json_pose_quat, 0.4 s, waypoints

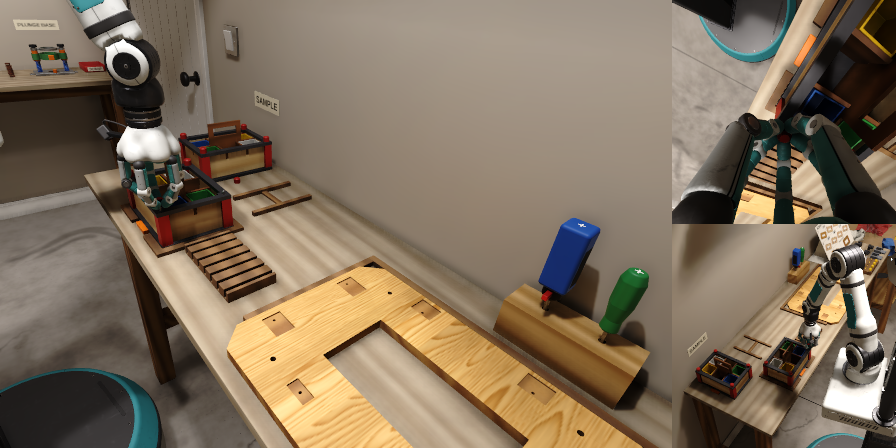R 340 -251 114, 0 0 -100, 83 -55 0, 14, tips 0 -14 146, 14 -5 146, 9 13 145, -9 12 146, -14 -4 146. Base. Camera 19 -942 484, 68 53 -51, 64 -77 7
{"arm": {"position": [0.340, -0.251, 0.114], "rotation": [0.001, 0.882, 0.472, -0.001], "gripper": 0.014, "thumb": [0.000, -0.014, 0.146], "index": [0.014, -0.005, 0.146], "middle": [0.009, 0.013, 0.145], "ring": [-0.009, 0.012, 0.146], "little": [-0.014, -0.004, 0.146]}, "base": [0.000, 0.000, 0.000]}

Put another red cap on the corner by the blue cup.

{"arm": {"position": [0.340, -0.250, 0.106], "gripper": 0.000, "thumb": [-0.001, -0.010, 0.143], "index": [0.005, -0.002, 0.142], "middle": [0.006, 0.007, 0.141], "ring": [-0.005, 0.006, 0.142], "little": [-0.005, -0.001, 0.141]}}
